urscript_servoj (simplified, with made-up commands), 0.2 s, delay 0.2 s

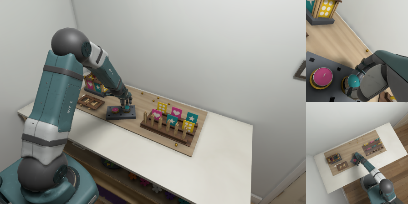R joints -15 34 113 -3 1, 594 158 65, -1 0 -100, 97 25 -1, 32, tips 15 22 124, 21 69 125, 4 69 125. Torso joints 604. Base. Camera -7 -368 724, 69 39 -62, 52 -85 4
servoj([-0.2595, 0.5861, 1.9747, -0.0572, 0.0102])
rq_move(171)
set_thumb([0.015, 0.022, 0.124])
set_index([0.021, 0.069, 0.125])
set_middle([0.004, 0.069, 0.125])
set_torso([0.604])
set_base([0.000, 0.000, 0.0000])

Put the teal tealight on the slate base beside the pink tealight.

servoj([-0.2527, 0.5993, 1.9447, 0.0003, 0.0808])
rq_move(211)
set_thumb([0.016, 0.029, 0.124])
set_index([0.021, 0.064, 0.124])
set_middle([0.004, 0.067, 0.125])
set_base([0.000, 0.000, 0.0003])
